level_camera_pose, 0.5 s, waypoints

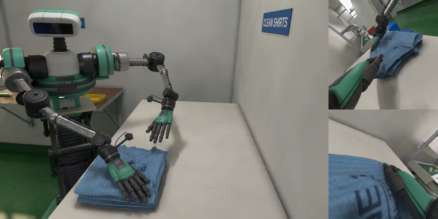R -115 582 766, 20 98 -2, 62 -15 -77, 30, tips 55 104 74, 27 143 97, 4 154 102, -18 145 97, -39 123 86. L -20 508 1063, -4 99 -14, 28 14 95, 28, tips 55 -104 74, 26 -141 100, 4 -153 102, -18 -145 98, -40 -123 85. Base. Camera 589, 0 32 95, 100 0 0
R471646441520598498562485423030t500500500i500500500m500500500r500500500l500500500 L495627516496599486528514595028t500500500i500500500m500500500r500500500l500500500 B500500500

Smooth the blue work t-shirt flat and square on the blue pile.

R471643442519598498562486423029t501500500i500496503m500499501l500500499 L495627516495599485528515595029i500497496
